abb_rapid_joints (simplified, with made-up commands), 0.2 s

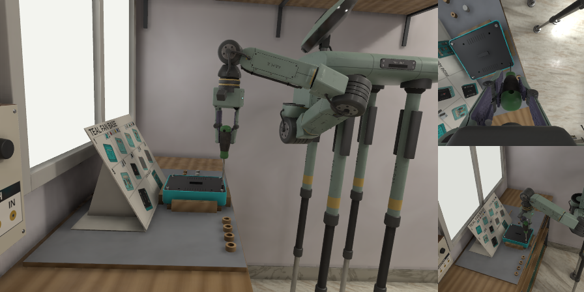R joints -102 111 66 109 61 104 -84, 530 271 1006, 0 0 -100, -94 35 0, 31. Torso joints 586. Base. Camera 600 1152 1144, -5 -98 -19, -100 4 6
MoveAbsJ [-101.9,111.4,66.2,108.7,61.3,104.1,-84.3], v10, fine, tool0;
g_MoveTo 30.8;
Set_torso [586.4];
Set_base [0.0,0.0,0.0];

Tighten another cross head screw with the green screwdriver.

MoveAbsJ [-102.1,111.5,66.9,108.9,61.0,103.1,-100.1], v20, fine, tool0;
g_MoveTo 22.7;
Set_base [0.0,-0.1,0.0];
